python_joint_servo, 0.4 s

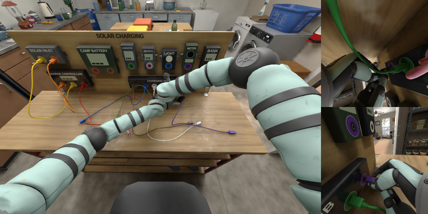R joints 110 23 -121 80 -149 101 -12, 634 -128 92, 78 -3 -62, -4 -100 1, 3, tips 11 29 104, 13 51 105, 6 38 53. L joints 57 15 -55 71 45 -7 -146, 613 -127 86, 70 -56 43, 1 62 79, 0, tips 13 -31 105, 14 -47 106, 5 -36 62. Torso joints 243. Base. Head 0 42. Camera 140 0 505, 65 0 -76, 0 -100 0
right.servo_j([1.923, 0.402, -2.118, 1.400, -2.594, 1.761, -0.211])
right.gripper.move(0.003)
right.move_thumb(0.011, 0.029, 0.104)
right.move_index(0.013, 0.051, 0.105)
right.move_middle(0.006, 0.038, 0.053)
left.servo_j([0.992, 0.270, -0.959, 1.240, 0.778, -0.121, -2.552])
left.gripper.move(0.000)
left.move_thumb(0.013, -0.031, 0.105)
left.move_index(0.014, -0.047, 0.106)
left.move_middle(0.005, -0.036, 0.062)
torso.move(0.243)
base.move(0.000, 0.000, 0.000)
head.move(0.001, 0.741)

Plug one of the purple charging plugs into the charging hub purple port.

right.servo_j([1.917, 0.398, -2.117, 1.384, -2.593, 1.753, -0.218])
right.gripper.move(0.000)
right.move_thumb(0.017, 0.052, 0.094)
right.move_index(0.018, 0.027, 0.093)
right.move_middle(0.006, 0.037, 0.054)
left.servo_j([1.009, 0.276, -0.977, 1.223, 0.788, -0.101, -2.549])
left.move_thumb(0.014, -0.048, 0.099)
left.move_index(0.017, -0.029, 0.099)
left.move_middle(0.005, -0.036, 0.059)
